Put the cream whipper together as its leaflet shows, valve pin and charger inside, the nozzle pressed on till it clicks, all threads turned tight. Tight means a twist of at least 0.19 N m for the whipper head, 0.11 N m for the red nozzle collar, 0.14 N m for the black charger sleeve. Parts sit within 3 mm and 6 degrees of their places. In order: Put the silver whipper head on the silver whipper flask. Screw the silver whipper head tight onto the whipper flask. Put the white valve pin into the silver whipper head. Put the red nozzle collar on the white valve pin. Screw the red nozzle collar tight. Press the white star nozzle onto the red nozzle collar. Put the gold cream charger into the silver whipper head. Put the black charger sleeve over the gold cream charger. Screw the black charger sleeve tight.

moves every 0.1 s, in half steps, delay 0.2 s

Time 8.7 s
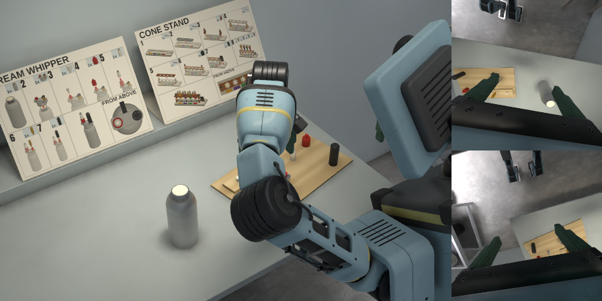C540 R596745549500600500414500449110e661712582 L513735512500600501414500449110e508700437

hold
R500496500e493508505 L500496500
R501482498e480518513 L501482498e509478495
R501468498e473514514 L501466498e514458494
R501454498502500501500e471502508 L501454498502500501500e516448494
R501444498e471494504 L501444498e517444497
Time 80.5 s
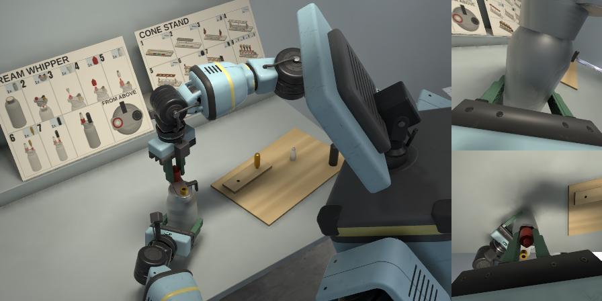C540 R458767534501600501577499564025e529709560 L461800530530523592595500469077e490782417

R500500500499556502500
R497500501499542502500
R497500501499538502500
R500500500499540502500e502492501
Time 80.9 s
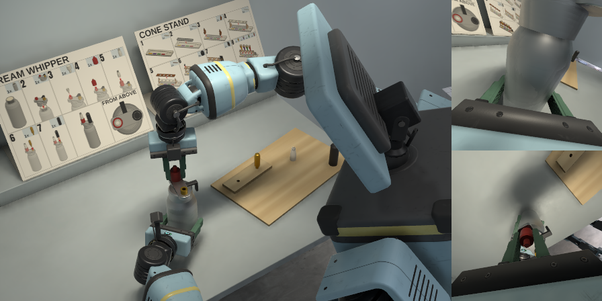C540 R458767534501600500599499512025e530708560 L461800530530524592595500469077e490782417

R500500500499546502500
R499500502499572502500
R499500502499598502500
R499500502499592502500
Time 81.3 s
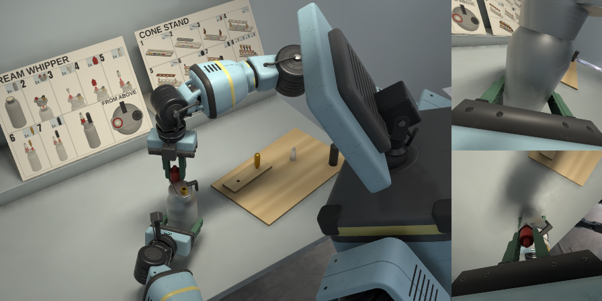C540 R458767534501600500598499479025e530707560 L461800530530524592595500469077e490782417

R500500500499570502500
R500500500499540502500
hold
hold
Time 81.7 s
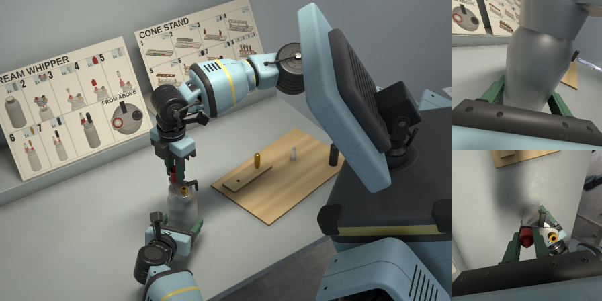C540 R458767534501600500569499427025e530705560 L461800530530524592595500469077e490782417

hold
R499500502500500500512
hold
hold
hold
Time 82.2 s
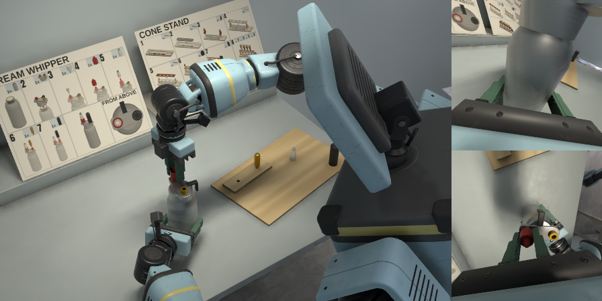C540 R458767534501600499567499426026e530705559 L461800530530524592595500469077e490782417

R498500499501472503500
R498500499501426503500
R500502500500392500500e499506502
R500500500501380498500
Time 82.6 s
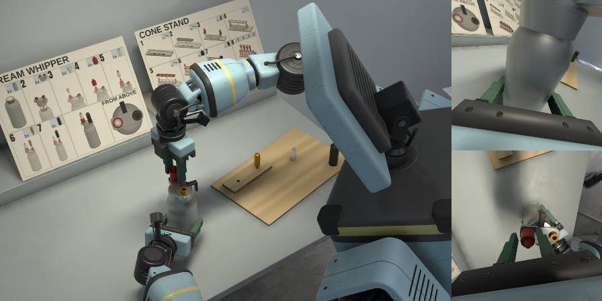C540 R458767534500600500577500437037e530706560 L461800530530523592595500469077e490782417

R499498497502378501500
R499500497502378501500
R500502500502378501500
R500500500500380500500
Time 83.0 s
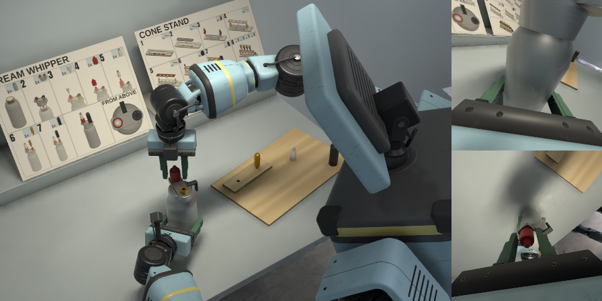C540 R458767534501600500600500507037e530707560 L461800530530524592595500469077e490782417

R500500500500378500500
R500500500502378501500
R501500498502378501500
R501500498500380500500
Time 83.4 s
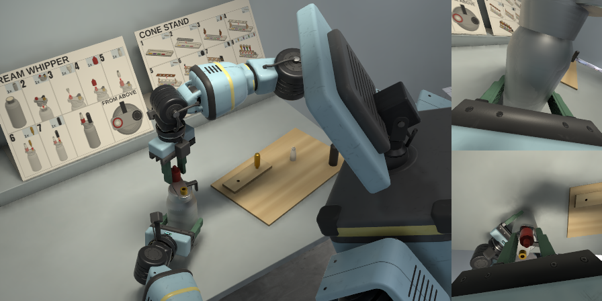C540 R458767534501600500546500589037e529711561 L461800530530523592595500469077e490782417

R500500500500380500500e502500501
R500500500500378500500
R501500498501378503500
R503504499502380501500
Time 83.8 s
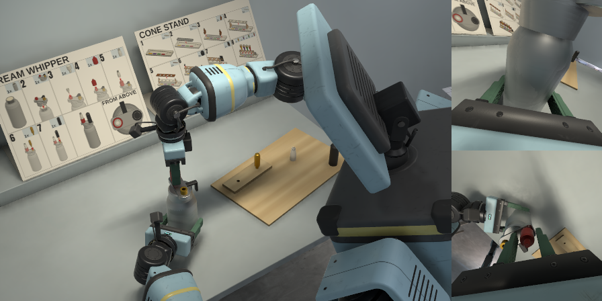C540 R458767534501600500470500595037e529712561 L461800530530523592595500469077e490782417

R501498503502378501500
R500498500500378500500
R502500501500380500500
R502502501500384500500
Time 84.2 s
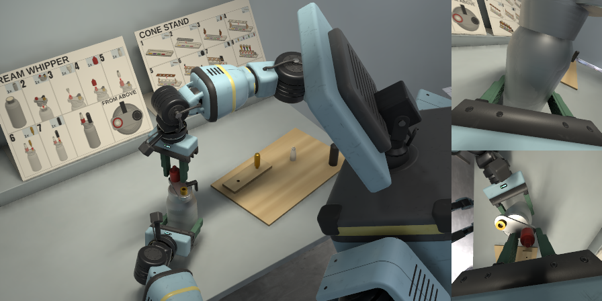C540 R458767534500600501407499536037e530713562 L461800530530523592595500469077e490782417

R500500500502394501500
R500500500502416501500
R500500500500442500463
R500500500500472500500
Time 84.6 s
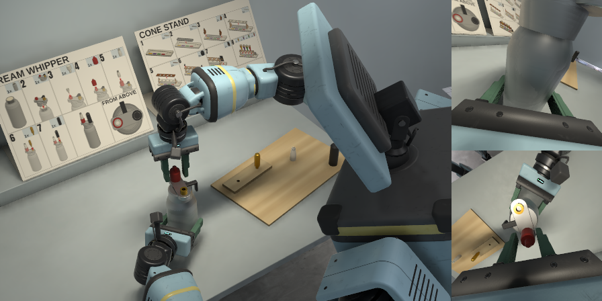C540 R458767534499600500415499448037e530715563 L461800530530524592595500469077e490782417

hold
hold
R502500501500522500500
R500500500500566500500
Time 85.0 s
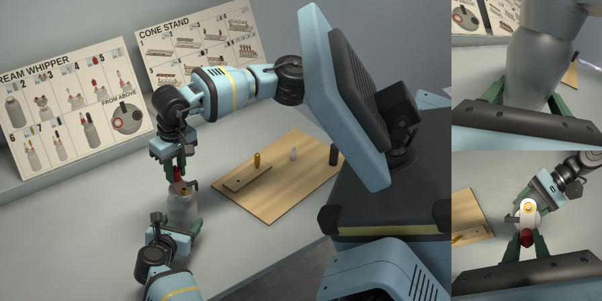C540 R458767534499600500426499433025e529716563 L461800530530524592595500469077e490782417

R500500500498602499500e499488497
R500500500498614499500
R500500500498616499500
R500500500498618499500
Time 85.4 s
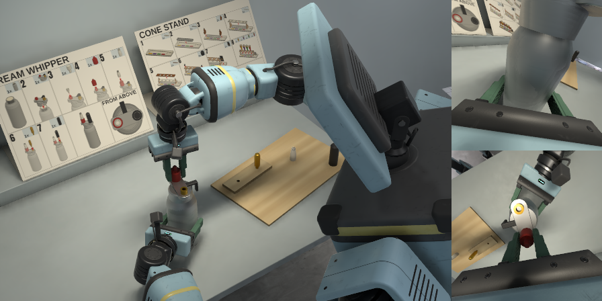C540 R458767534499600500402499480025e530714563 L461800530530524592595500469077e489782417

R500500500498622499500
R500500500498622499500
R500500500498622499500
R500500500498620499500
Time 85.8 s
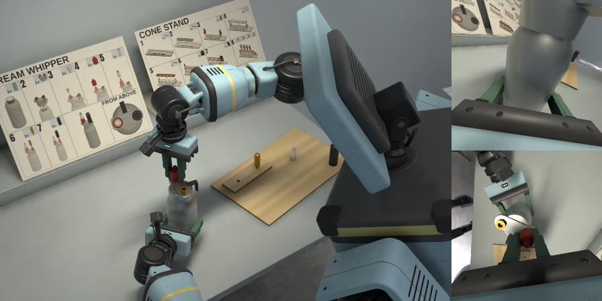C540 R458767534500600501415499553025e529713562 L461800530530524592595500469077e489782417

R500500500498622499500
R500500500497622501500e503486499
R500500500497620501500
R500500500497620501500
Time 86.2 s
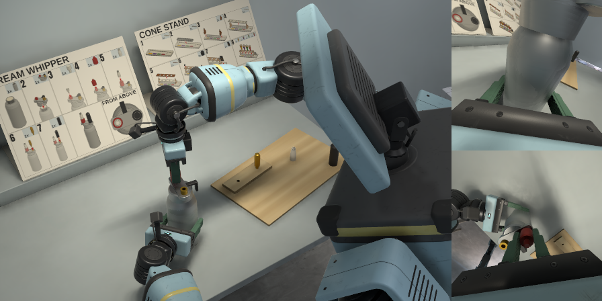C540 R458767534501600501489499599025e529712561 L461800530530524592595500469077e489782417

R498500499498622499500
R500500500497622501500
R500500500499610502500
R500500500499576502500
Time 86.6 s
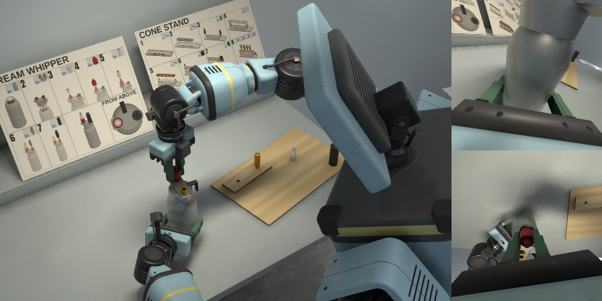C540 R458767534501600500570499571025e529710560 L461800530530524592595500469077e490782417

R498500499499542502500
hold
R500500500499504502500
hold
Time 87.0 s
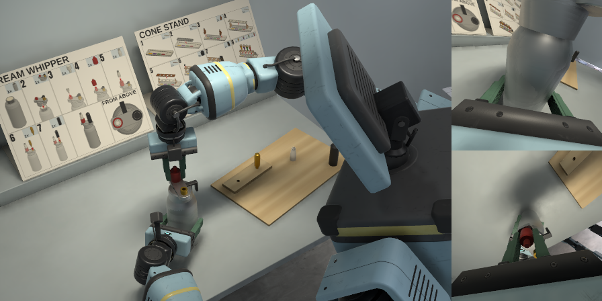C540 R458767534501600500598499520025e530709560 L461800530530523592595500469077e490782417

hold
R500500500499538502500
R500500500499570502500
R500500500499552502500
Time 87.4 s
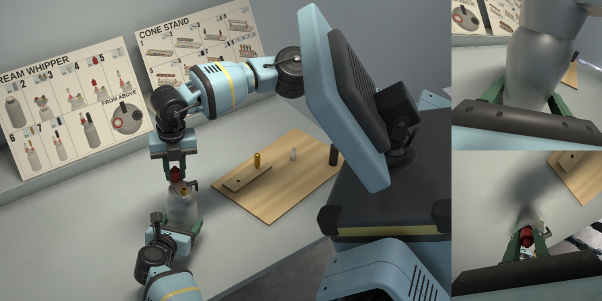C540 R458767534501600500598499518025e530708560 L461800530530524592595500469077e490782417

hold
hold
hold
R498500499499540502500
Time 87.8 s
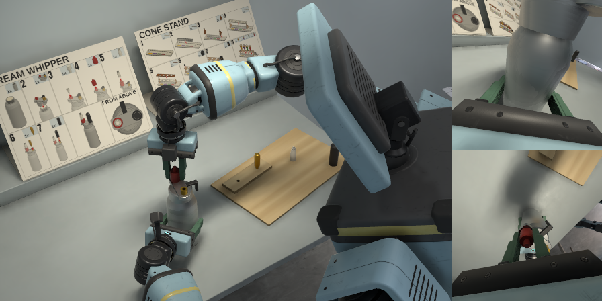C540 R458767534501600500599499484025e530708560 L461800530530524592595500469077e490782417

R500500500499574502500e501488498
R500500500499556502500
hold
hold
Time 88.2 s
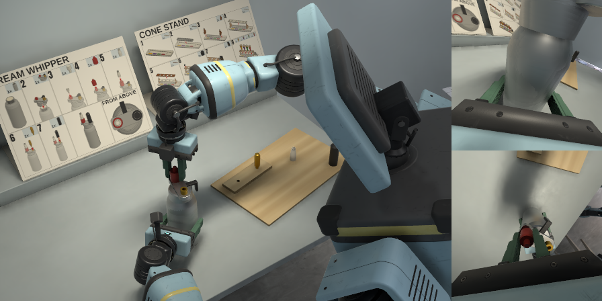C540 R458767534501600500591499459025e530707560 L461800530530524592595500469077e490782417

R499500502500500500500
hold
hold
R500500500499542502500
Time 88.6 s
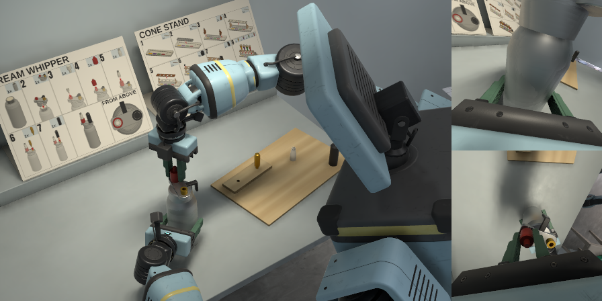C540 R458767534501600500587499451025e530706560 L461800530530524592595500469077e490782417

R500500500499578502500
R500500500500560500500
R500500500500522500500
hold
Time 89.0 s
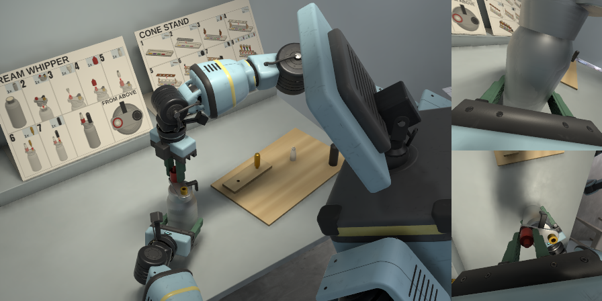C540 R458767534500600500570499428025e530705560 L461800530530524592595500469077e490782417

hold
R499500502499500502512
hold
hold
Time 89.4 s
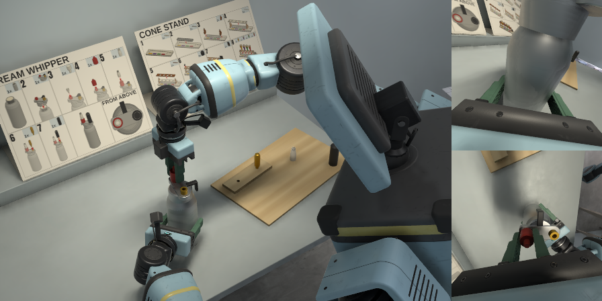C540 R458767534500600500562499422025e530705559 L461800530530524592595500469077e490782417

hold
R501500498500492500500
R500500500502450501500
R500500500502404501500
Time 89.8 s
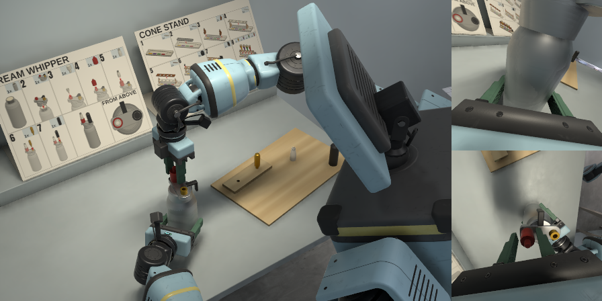C540 R458767534500600499563500422037e530705560 L461800530530523593595500469077e490782417

R498500499502382501500
R498500499500380500500
R500500500503378499500
R500500500502380501500e498502499
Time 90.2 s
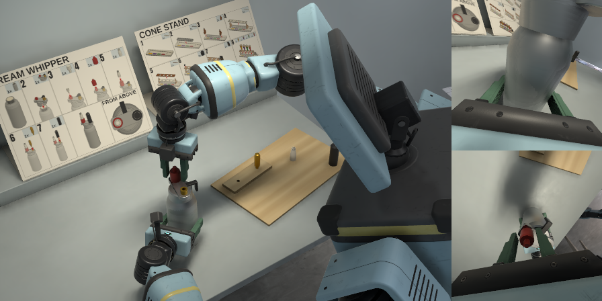C540 R458767534500600500598500480037e530707561 L461800530530523592595500469077e490782417

R499500497502378501500
R498498499500380500500
R500500500500394500500
R500500500502416501463
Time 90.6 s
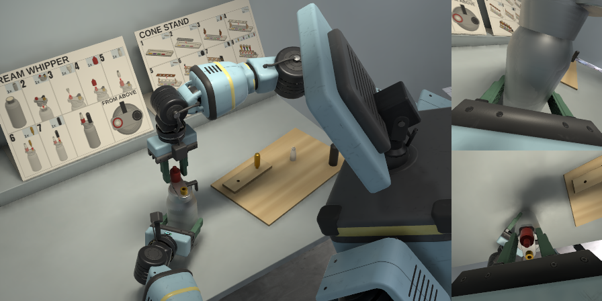C540 R458767534500600500577500564037e530709561 L461800530530523592595500469077e490782417

R501500498500450500500
R500500500500482500500
hold
R500500500500506500500
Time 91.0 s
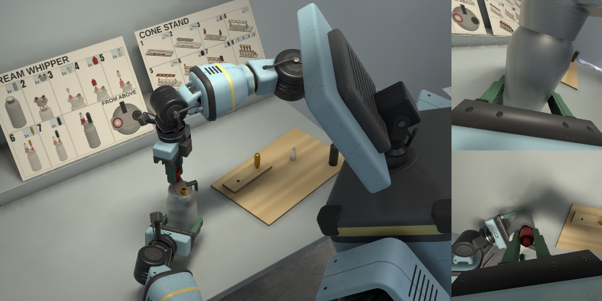C540 R458767534501600500536500593025e529711561 L461800530530524592595500469077e490782417

R500500500500538500500
R500500500500566500500
R500500500500552500500
hold
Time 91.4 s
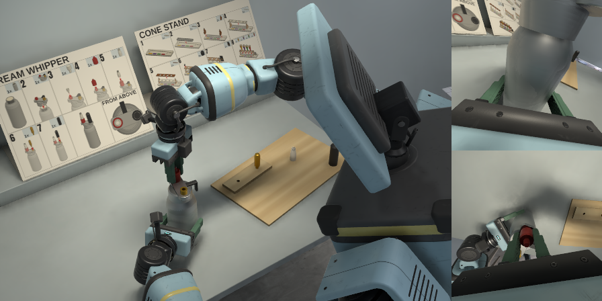C540 R458767534500600500552499585025e529710561 L461800530530524592595500469077e490782417

hold
hold
R500500500500514500500
R500500500500530500500
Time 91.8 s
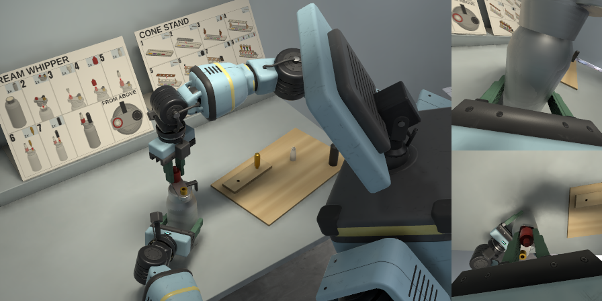C540 R458767534500600500565499576025e529710561 L461800530530524592595500469077e490782417

R499500502500536500500
R499500502500536500500
R499500502500536500500
R500500500500536500500
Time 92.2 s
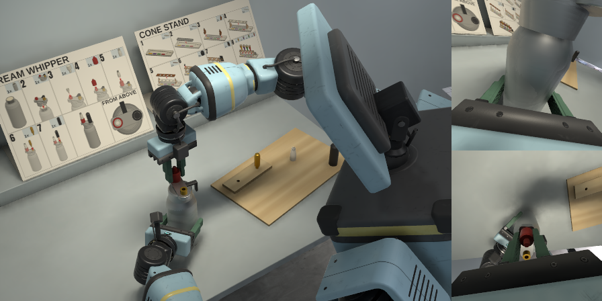C540 R458767534501600500579499561025e530710561 L461800530530524592595500469077e490782417

R500500500500536500500
R499500502500536500500
R499500502497536501500
R499500502497536501500
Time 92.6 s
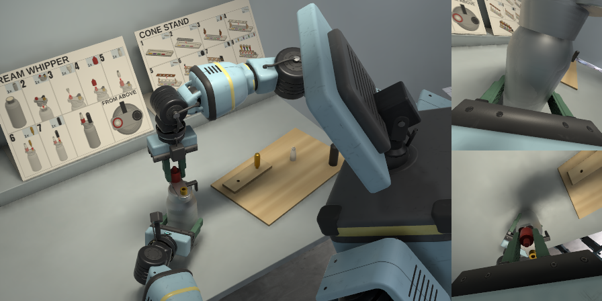C540 R458767534501600501593499538025e530709560 L461800530530524592595500469077e490782417

R500500500500536500500
R500500500500488500500 L500500500500500500500
hold
hold
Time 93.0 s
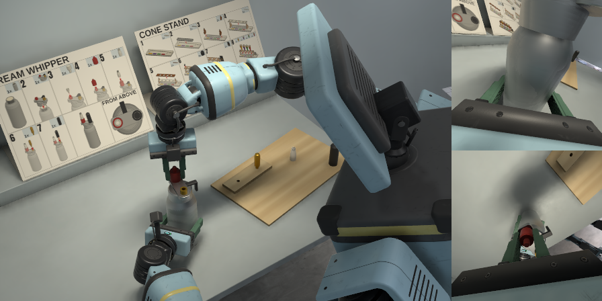C540 R458767534501600500599499516025e530709560 L461800530530524592595500469077e489782417

hold
hold
R500500500500524500500
R500500500500544500500
R500500500500534500500
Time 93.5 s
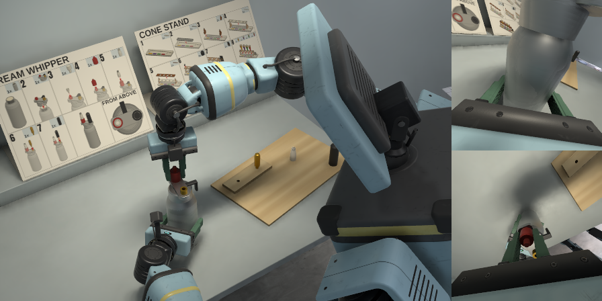C540 R458767534501600500596499527025e530709560 L461800530530524592595500469077e489782417

hold
R500500500500504500500
hold
hold
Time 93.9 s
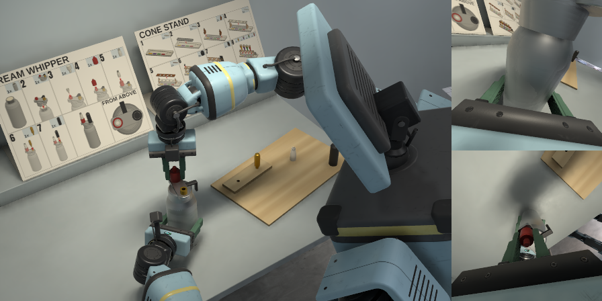C540 R458767534501600500600499506025e530708560 L461800530531524592595500469077e489782417

R499500502498500499513
hold
hold
R501500498
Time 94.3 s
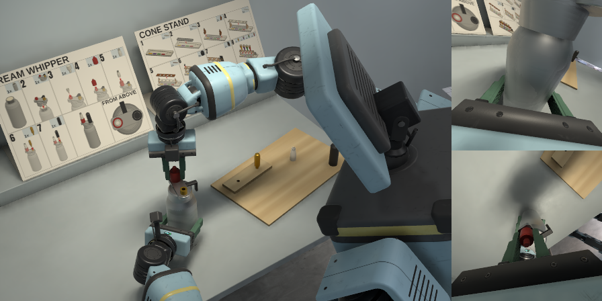C540 R458767534501600500600499506030e530709560 L461800530530524592595500469077e489782417

R501496498
R500480500
R500456500
R500422500501500503500
